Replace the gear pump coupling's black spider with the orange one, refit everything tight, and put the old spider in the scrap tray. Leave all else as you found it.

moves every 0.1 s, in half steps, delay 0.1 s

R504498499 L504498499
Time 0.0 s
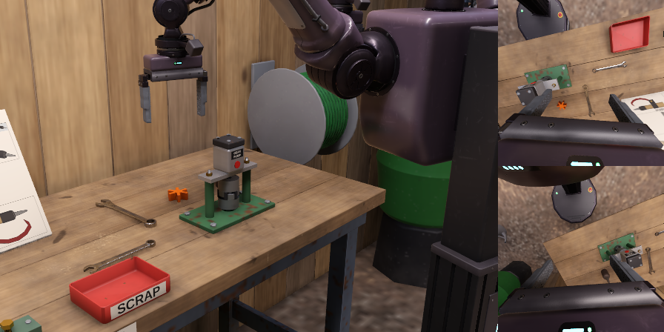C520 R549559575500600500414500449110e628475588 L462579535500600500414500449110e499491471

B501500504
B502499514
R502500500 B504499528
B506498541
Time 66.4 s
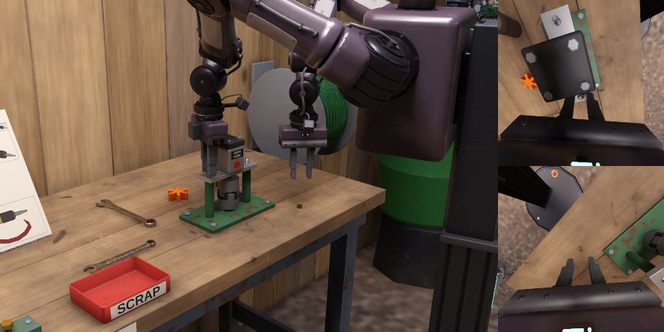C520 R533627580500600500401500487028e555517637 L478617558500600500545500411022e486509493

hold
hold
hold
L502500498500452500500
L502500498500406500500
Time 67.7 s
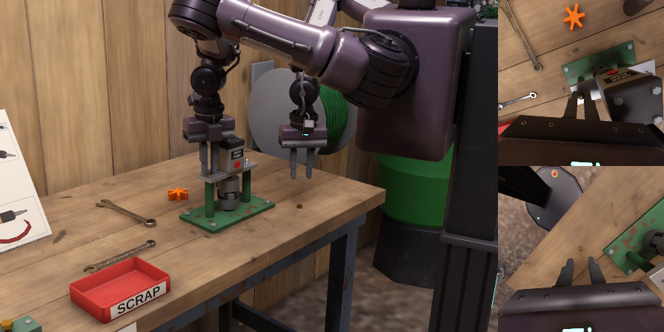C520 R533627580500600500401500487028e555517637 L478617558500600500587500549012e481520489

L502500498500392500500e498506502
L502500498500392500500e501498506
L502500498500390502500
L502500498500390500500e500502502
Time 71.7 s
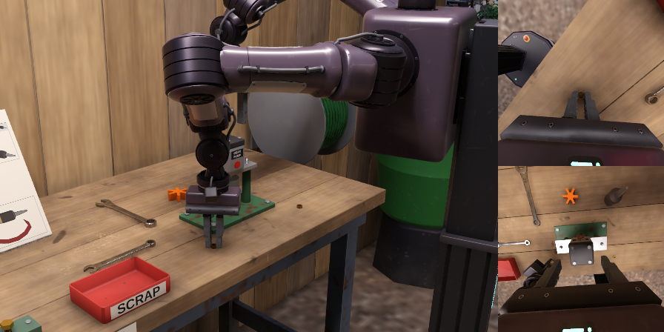C520 R489593570500600500567500574076e546504615 L482647524500600500400500508012e481540461

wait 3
R506498503
hold
R504498503
hold
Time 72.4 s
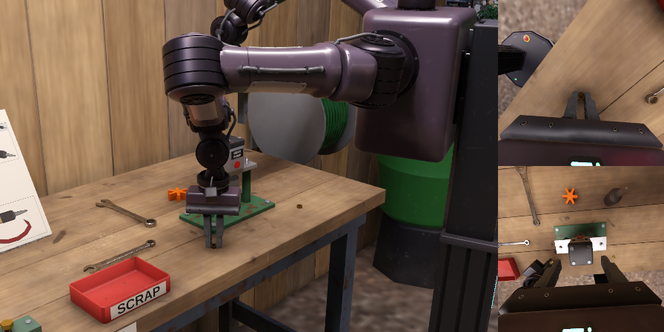C520 R489592570500600500567500574076e546504615 L482647524500600500400500508012e481540461

hold
R502514500 L502500500500500500516
R502534500
R504552501
R504560503500502502500
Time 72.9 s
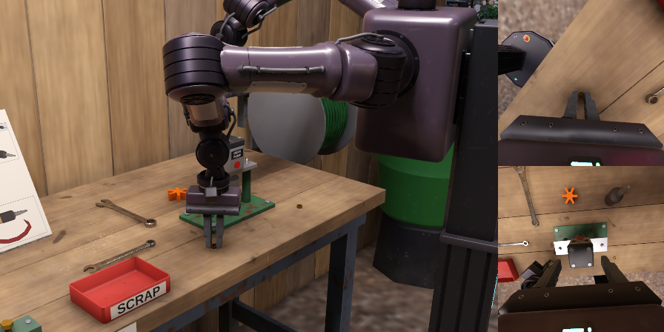C520 R489596570500600500567500574076e545506615 L482647524500600500400500508012e481540461

R502556502
R502548500
R504534499
R504522501
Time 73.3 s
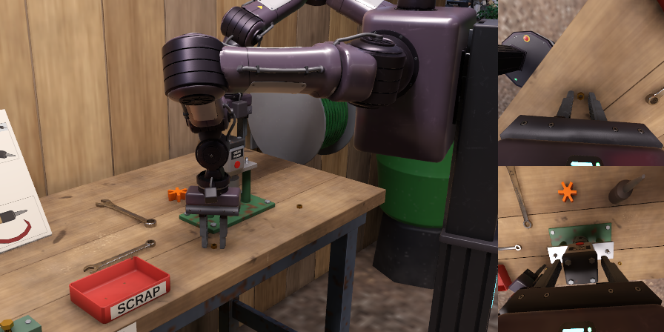C520 R488609570500600500568500573076e542513617 L482647524500600500400500508028e481540461

R504510501
R504502501
hold
hold
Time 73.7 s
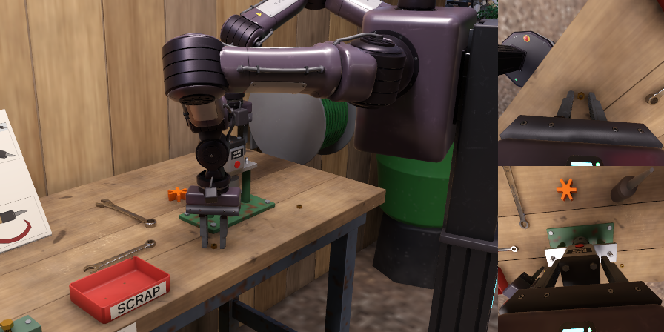C520 R489612570500600500568500573076e541514617 L482647524500600500400500508028e481540461

hold
hold
L504498503
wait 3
R504500501500500500460
R504500501500500500460
R504500501500500500460
hold
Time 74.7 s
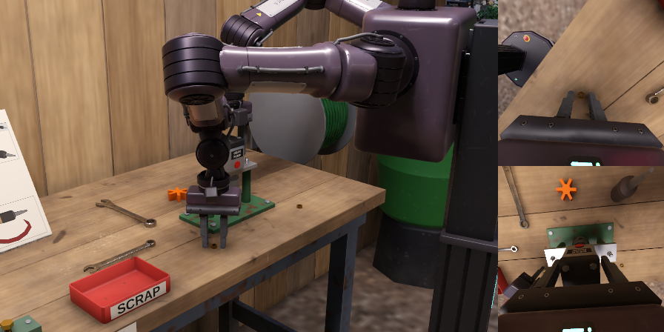C520 R489612570500600500568500573076e541514617 L482647525500600500400500508028e481540461

R502498500500500500460
R502498500500500500460
R502498500500500500490
R502498500500500500490
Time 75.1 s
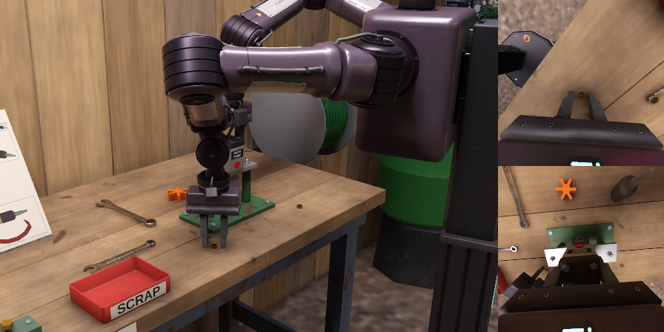C520 R489612570500600500568500573056e541514617 L482647525500600500400500508028e481540461

R502498500500500500490
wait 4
R502478500 L502498500500500500540
R502458502 L502496500
R504434503e517464495 L502480500
R510416504e523456496 L504462501500502502500
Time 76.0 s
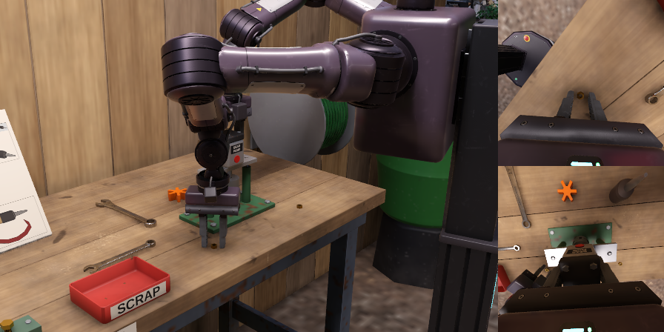C520 R488607570501600500568500573056e542513617 L482647524501600500400501508028e481540461

R520422515e527464510 L506440501500506502500
R533446532e532476528 L506424501500512500500
R552472551e543486549 L503412505500520500500
R566488566e554492564 L502404511500526500500
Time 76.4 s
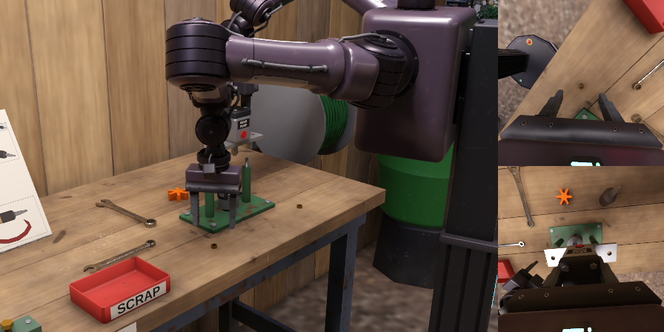C520 R493594575500600500568500574056e548505620 L482632525500600500401500515068e482534458

R575494575e564496567 L506408527500530500500e506446515
R579494578e572500566 L511420544498532500500e501438543
R579494578e579504562 L513444569498532500500e490448571
R579494578e582504554 L514470589500530500500
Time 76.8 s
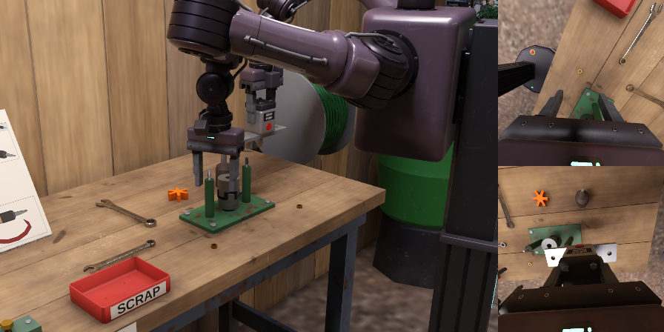C520 R510594591500600500568500573056e563504636 L483614532500600500407500537068e484522461

R574494571e587492538 L514490598500528500500
R567494564e582494530 L517502596500526500500
R554492551e567506525 L516504590500524500500
R544492540e552510519 L513504579502520500500
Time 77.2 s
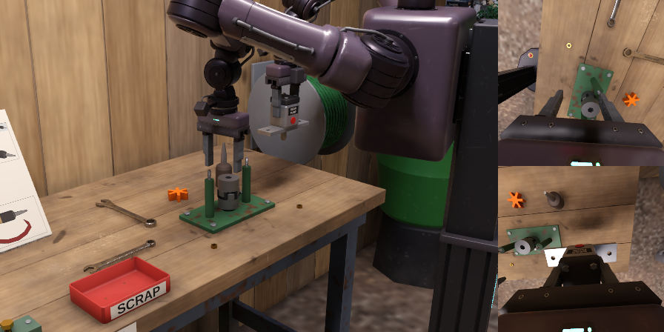C520 R525594607500600500568500573056e583504646 L486612554500600499417501556068e482517482

R532494528e536510514 L510504562502516500500
R522492516e521508507 L506502548502514500500
R509492506e508502501 L504502535502510500500
Re498498498 L505502521502506500500
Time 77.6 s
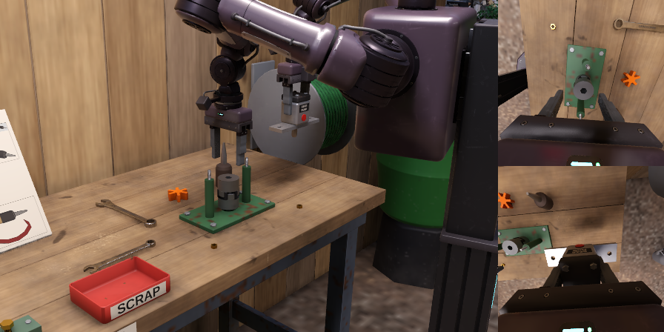C520 R531594613500600500568500573056e593507650 L488613568500600500425500566068e483517497

L505500509
hold
hold
L501498496
hold
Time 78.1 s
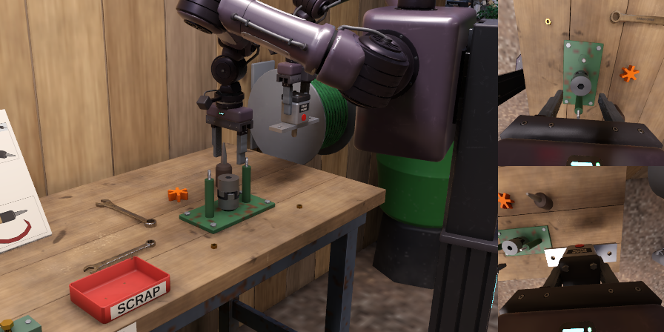C520 R531594613500600500568500573056e593507650 L489613571500600500426500568068e483518500

hold
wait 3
R501492494 L501498492
hold
R501492494
